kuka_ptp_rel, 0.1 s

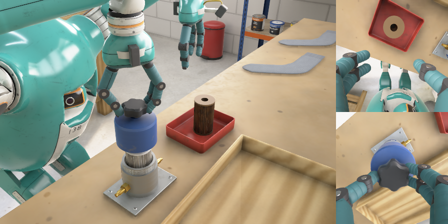R joints -9 140 69 101 -49 96 -167, 419 -205 1056, 0 0 -100, 76 65 0, 37, tips 0 -28 145, 12 27 146, -12 27 146. L joints 149 55 -82 93 -58 99 -17, 459 55 1061, 1 0 -100, -1 -100 0, 67, tips 0 43 146, 12 -42 146, -12 -41 146. Torso joints 347. Base. Camera 653 -664 1365, -28 80 -54, 94 33 -1

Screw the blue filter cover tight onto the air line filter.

R: PTP_REL {A1 -0.62, A2 -0.22, A3 -0.60, A4 1.54, A5 -0.69, A6 -1.59, A7 0.36}
R: GRIP(22.6)
L: PTP_REL {A1 -0.02, A2 0.19, A3 0.03, A4 0.13, A5 0.00, A6 0.03, A7 -0.04}
L: GRIP(67.9)
